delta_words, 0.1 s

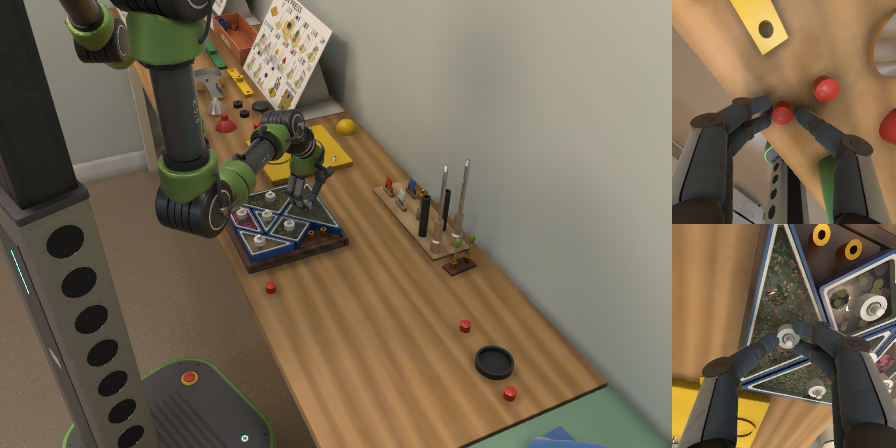R -65 912 1236, -1 100 -3, -66 -3 -75, 13, tips 0 -13 145, 12 17 147, -12 16 147. L -470 954 1715, -3 100 1, 98 4 -19, 26, tips 0 22 146, 12 -22 146, -12 -21 147. Base. Camera 1774, 0 62 78, 100 0 0

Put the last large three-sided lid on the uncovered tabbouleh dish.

R right 1 tipaway 0 open 3t500498500i500502500m500502500 L down 1 near 1 ccw 1 close 9t500494500i500505500m500505500 B500500500
